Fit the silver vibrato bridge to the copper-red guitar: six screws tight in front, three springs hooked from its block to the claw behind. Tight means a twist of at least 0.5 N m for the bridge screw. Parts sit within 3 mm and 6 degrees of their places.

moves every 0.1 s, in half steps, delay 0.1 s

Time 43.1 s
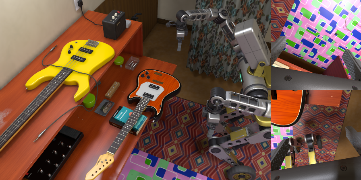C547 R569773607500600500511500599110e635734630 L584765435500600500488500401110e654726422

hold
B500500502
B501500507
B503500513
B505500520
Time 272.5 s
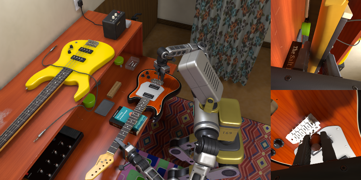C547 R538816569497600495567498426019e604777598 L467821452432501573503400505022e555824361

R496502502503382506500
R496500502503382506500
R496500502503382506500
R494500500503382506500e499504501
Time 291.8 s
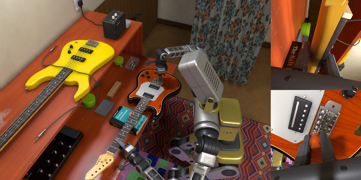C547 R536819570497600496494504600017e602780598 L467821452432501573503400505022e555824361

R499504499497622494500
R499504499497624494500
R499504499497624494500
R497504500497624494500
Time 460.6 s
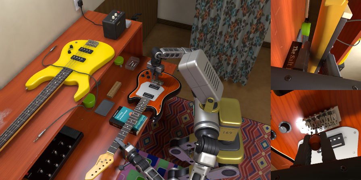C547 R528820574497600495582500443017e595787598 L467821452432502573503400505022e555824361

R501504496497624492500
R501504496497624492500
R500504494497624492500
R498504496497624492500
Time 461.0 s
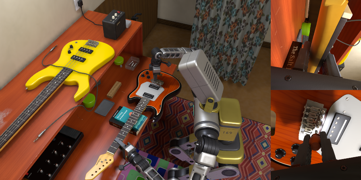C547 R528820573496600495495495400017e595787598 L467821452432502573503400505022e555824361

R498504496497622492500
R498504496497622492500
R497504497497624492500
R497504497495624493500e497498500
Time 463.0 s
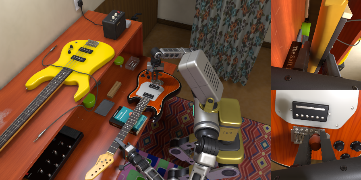C547 R528819572498600495400498502017e594787597 L467821452432501573503400505022e555824361

R501500501503380506500
R501500501503380506500
R501500501502382507500
R501500501502382507500
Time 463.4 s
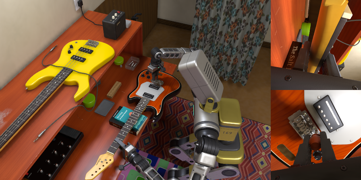C547 R528819573498600495437495423017e594787597 L467821452432501573503400505022e555824361

R500500503503382506500
R499502501503382506500
R499502501503380506500
R500500503503380506500
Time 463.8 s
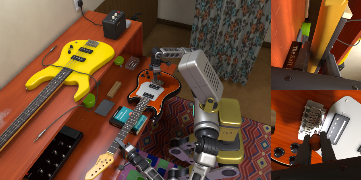C547 R528819573497600495521496402017e595787598 L467821452432501573503400505022e555824361

R497500503503382506500
R497500503503382506500
R497500500502382507500
R497500500502382507500
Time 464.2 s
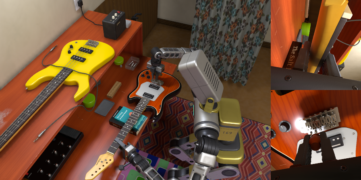C547 R528819574498600495589500455017e594787597 L467821452432501573503400505022e555824361

R497500500503380506500
R497500500503380506500
R496500499503382506500
R496500499503382506500
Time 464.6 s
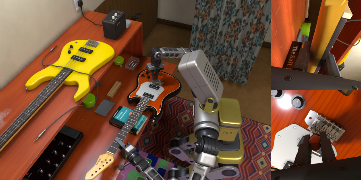C547 R528819574497600495591505542017e594788597 L467821452432501573503400505022e555824361

R497500497503382506500
R499500499503382506500
R500504497503380506500
R500506497503396506500
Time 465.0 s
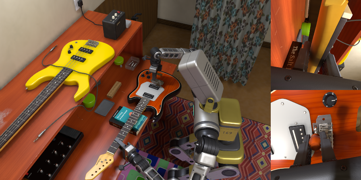C547 R527819573497600495524505597017e593789597 L467821452432501573503400505022e555824361

R499506499501480501500
R499506501498570496500
R500504503497612494500
R500504503497622494500
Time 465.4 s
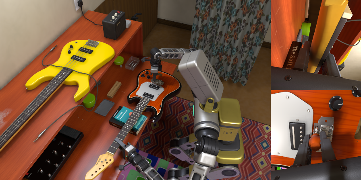C547 R527820573497600495527505596017e593789597 L467821452432501573503400505022e555824361

R500504503497624494500
R501504501498624493500
R501504501498624493500
R503504500498624493500
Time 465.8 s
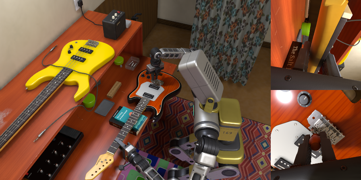C547 R527820574497600495592505539017e594788597 L467821452432501573503400505022e555824361

R503504500497624492500
R503504500497622492500
R503504497498622493500
R503504497498624493500
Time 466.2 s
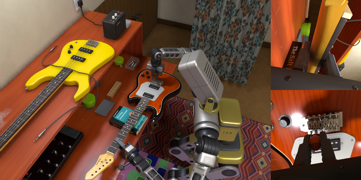C547 R528820574497600495588500452017e595787598 L467821452432502573503400505022e555824361

R503504497497624492500
R501504496497622492500
R501504496497622492500
R501504496497622492500
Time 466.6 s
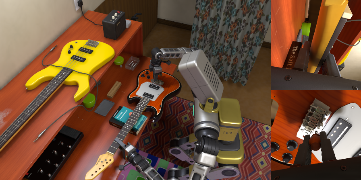C547 R528820573497600495517496402017e595787598 L467821452432502573503400505022e555824361

R498504496497622492500
R498504496497622492500
R498504496497624492500
R497504497497624492500
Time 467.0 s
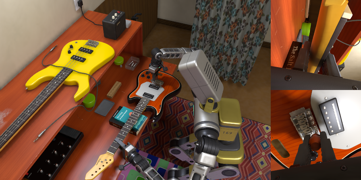C547 R528820573497600495434494425017e595787598 L467821452432502573503400505022e555824361

R497504497497622492500
R497504497497622492500
R496504499497622492500
R496504499495622493500e497496500
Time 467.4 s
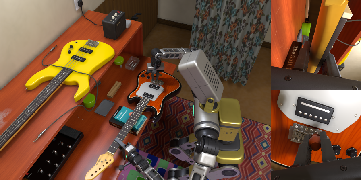C547 R528820572497600495400497505017e594788597 L467821452432502573503400505022e555824361

R497504500495622493500
R497504500495616493500
R497504500497574494500
hold
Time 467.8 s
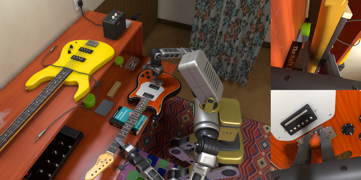C547 R527820573497600495436502577017e594787598 L467821452432502573503400505022e555824361

hold
R500504500499504499500
hold
R500502500500494500500
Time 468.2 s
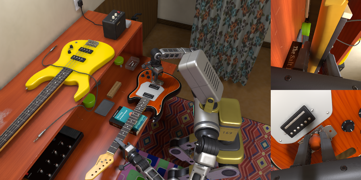C547 R527820573497600495440502580017e594787597 L467821452432502573503400505022e555824361

R499498499501452501500
R500494497502406504500
R501494499503386506500
R503498500503382506500
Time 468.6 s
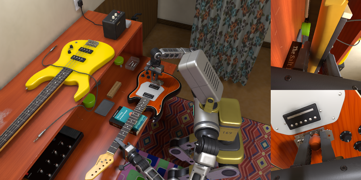C547 R527820572497600495411500545017e594787597 L467821452432501573503400505022e555824361

R503500500503380506500
R503500500503382506500
R503500500503382506500
R501500501503382506500
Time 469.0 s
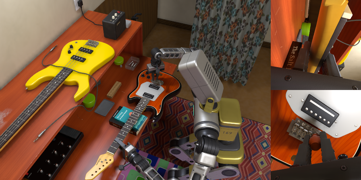C547 R528820572497600495405496469017e594787597 L467821452432501573503400505022e555824361

R501500501503380506500
R500500503502380507500
R500500503502382507500
R500500503503382506500
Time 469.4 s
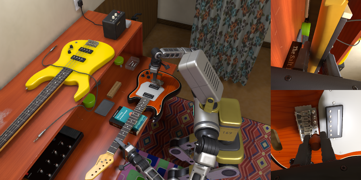C547 R528819573498600495477494403017e595787598 L467821452432501573503400505022e555824361

R499500504503382506500
R499500504503382506500
R497502503503382506500
R497500503502380507500
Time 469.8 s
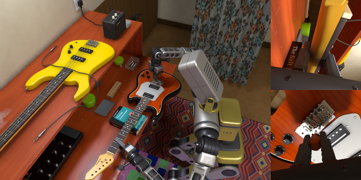C547 R528819573498600495552497414017e595787598 L467821452432501573503400505022e555824361

R497500500502380507500
R497500500503382506500
R496500499503382506500
R496500499503382506500
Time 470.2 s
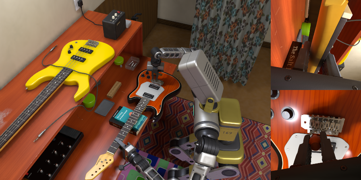C547 R528820574497600495600502498017e594787598 L467821452432501573503400505022e555824361

R496500499503380506500
R496500499503380506500
R497500497503382506500
R499500499503382506500
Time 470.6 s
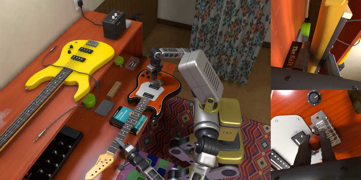C547 R527819574498600495572505569017e593788597 L467821452432501573503400505022e555824361

R500504497503382506500
R498506496503398506500
R499506499501480501500
R499506501498568496500
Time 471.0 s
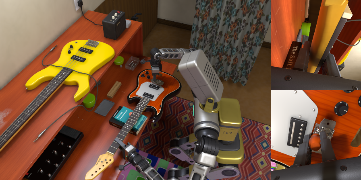C547 R527820573497600495496504600017e593789597 L467821452432501573503400505022e555824361

R500504503497610494500
R502504504497622494500
R503504503495624493500
R503504503495624493500
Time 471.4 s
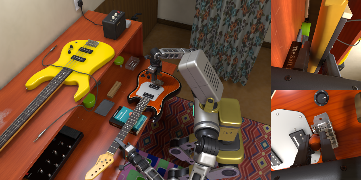C547 R527820573497600495557506582017e594788597 L467821452432501573503400505022e555824361

R504504501498624493500
R503504500498624493500
R504504498497622492500
R504504498497622492500
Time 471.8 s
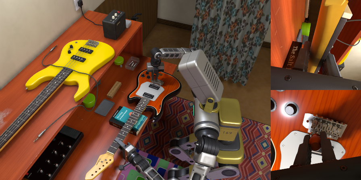C547 R528821574497600495600503495017e595787597 L467821452432501573503400505022e555824361

R503504497498624493500
R503504497498624493500
R501504496497622492500
R501504496497622492500
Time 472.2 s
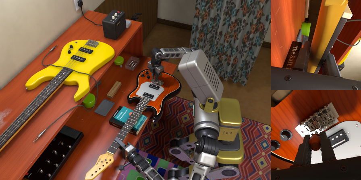C547 R528821574497600495567498426017e596787598 L467821452432501573503400505022e555824361

R500504494498624493500
R500504494498624493500
R500504494497622492500
R497504494497622492500
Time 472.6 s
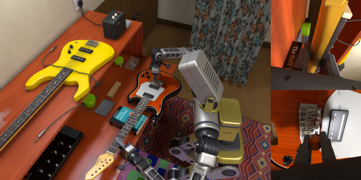C547 R529821573497600495484494401017e596786598 L467821452432502573503400505022e555824361

R497504494497624492500
R496504496497624492500
R496504496497622492500
R496504499497622492500
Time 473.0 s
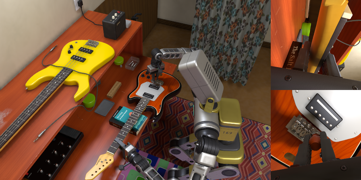C547 R528821572497600495408495461017e595787598 L467821452432502573503400505022e555824361

R496504499497622492500
R494504500497624492500
R496504502497624492500
R496504502498614493500
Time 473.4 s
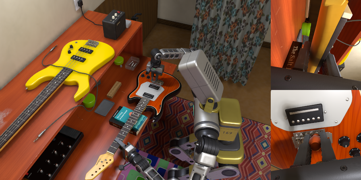C547 R527821572497600495412500548017e594788597 L467821452432502573503400505022e555824361

R499504501498574496500
R499502501
hold
R499504501499504499500
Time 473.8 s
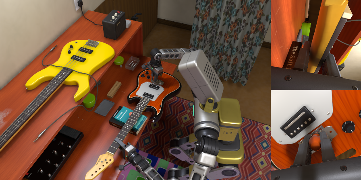C547 R527821572497600495439502580017e594788597 L467821452432502573503400505022e555824361

hold
hold
R500498500501454501500
R501494499503404503500
R503492500503384506500
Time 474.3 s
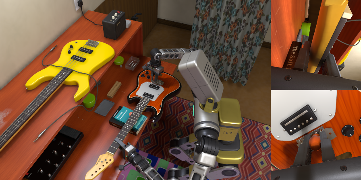C547 R527821572497600495430501571017e594788597 L467821452432501573503400505022e555824361

R503496500503382506500
R503500500503380506500
R501502499503380506500
R503500500503382506500
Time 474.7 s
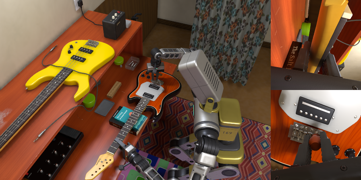C547 R528820572497600495402497479017e594788597 L467821452432501573503400505022e555824361

R503500500503382506500
R501500501503382506500
R500500503502380507500
R500500503502380507500
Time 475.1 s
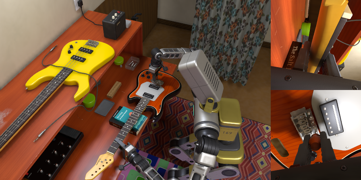C547 R528820573497600495455495411017e594787597 L467821452432501573503400505022e555824361

R500500503503382506500
R499500504503382506500
R497500503503382506500
R499500501503382506500
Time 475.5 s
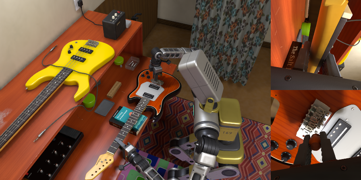C547 R528820573497600495542497409017e595787598 L467821452432501573503400505022e555824361

R497500503503382506500
R497502503503380506500
R497502500503380506500
R496500499503382506500
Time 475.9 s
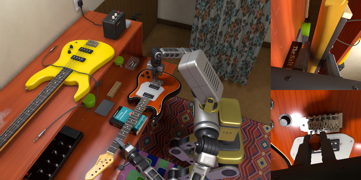C547 R528820574497600495597501476017e595788597 L467821452432501573503400505022e555824361

R496500499503382506500
R497500500503382506500
R499500499503380506500
R497500497503380506500
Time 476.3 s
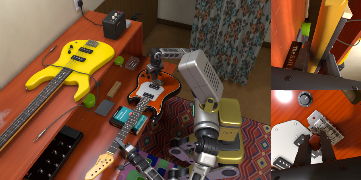C547 R527820574497600495579505561017e594788597 L467821452432501573503400505022e555824361

R497500497503382506500
R497502497503382506500
R500506497502398504500
R499508499500480500500
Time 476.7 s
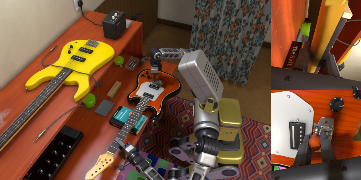C547 R527820573497600495513505599017e593789597 L467821452432501573503400505022e555824361

R499506501498570496500
R500504503497610494500
R500504503497620494500
R501504501498624493500
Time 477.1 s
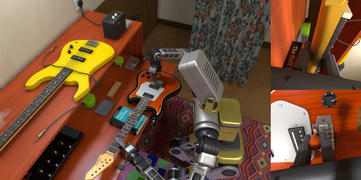C547 R527821573497600495548506588017e593789597 L467821452432501573503400505022e555824361

R501504501498624493500
R503504500498622493500
R503504500498622493500
R503504500498624493500
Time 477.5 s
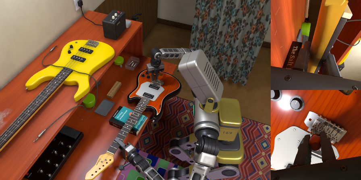C547 R527821574497600495596504528017e595788597 L467821452432501573503400505022e555824361

R504504498498624493500
R503504497497622492500
R503504497497622492500
R501504496498624490500
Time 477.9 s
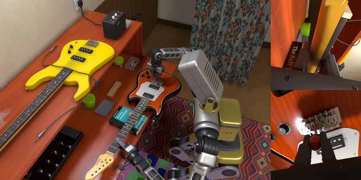C547 R528821574496600495582500443017e596787598 L467821452432501573503400505022e555824361

R501502496498624490500
R501502496497622492500
R501502496497622492500
R498502496497620492500
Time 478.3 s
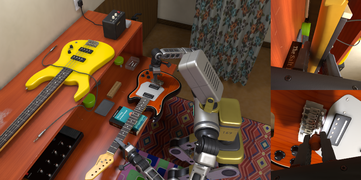C547 R528821573497600495494495400017e596787598 L467821452432501573503400505022e555824361

R498502496497622492500
R498502496497622492500
R497502497497622492500
R497502497497622492500
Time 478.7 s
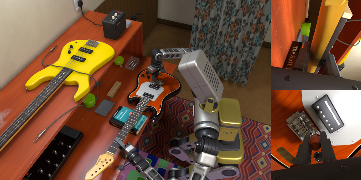C547 R528821573497600495426494433017e595787598 L467821452432502573503400505022e555824361

R497502497497622492500
R496502499497622492500
R497502500497622492500
R497502500495622493500
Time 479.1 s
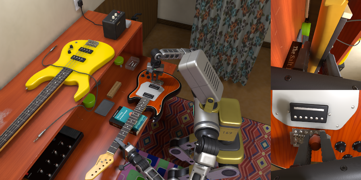C547 R528821572497600495401498517017e594788597 L467821452432502573503400505022e555824361

R497502500497614494500
R497502500497572494500
R499502499498528496500
hold
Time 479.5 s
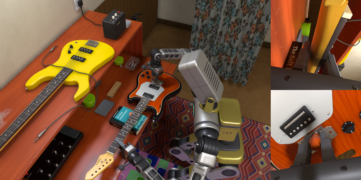C547 R527821573497600495440502580017e594788597 L467821452432502573503400505022e555824361

hold
R501498499501452501500
R501494499502402504500
R501494499503382506500
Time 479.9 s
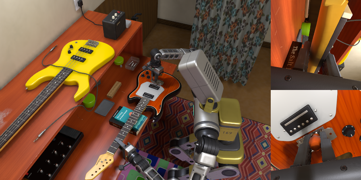C547 R527821572497600495430502571017e593789597 L467821452432501573503400505022e555824361

R503498500503382506500
R503500500503382506500
R501500501502382507500
R501500501502380507500
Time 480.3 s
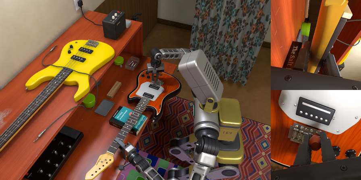C547 R528820572498600495402497479017e594788597 L467821452432501573503400505022e555824361

R501500501503380506500
R501500501503382506500
R501500501503382506500
R500500503503382506500
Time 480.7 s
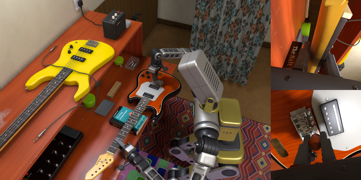C547 R528820573498600495455495411017e594788597 L467821452432501573503400505022e555824361

R500500503502382507500
R500500503502380507500
R497500503503380506500
R497500503503382506500
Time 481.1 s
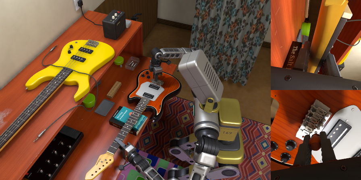C547 R529820573497600495532496405017e595787598 L467821452432501573503400505022e555824361

R497502503503382506500
R499500501503382506500
R497500500503382506500
R496500499502380507500
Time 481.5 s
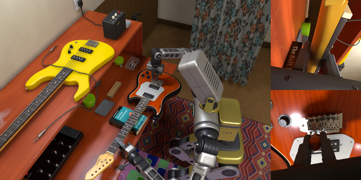C547 R528820574498600495597501476017e595788597 L467821452432501573503400505022e555824361

R496500499502380507500
R496500499503382506500
R496500499503382506500
R499500499503382506500
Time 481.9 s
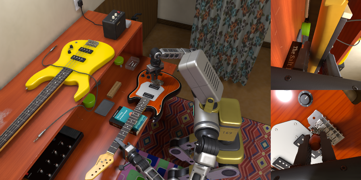C547 R527820573497600495579505561017e594789597 L467821452432501573503400505022e555824361

R499500499503382506500
R497504497503380506500
R498506496503396506500
R500506497501478501500
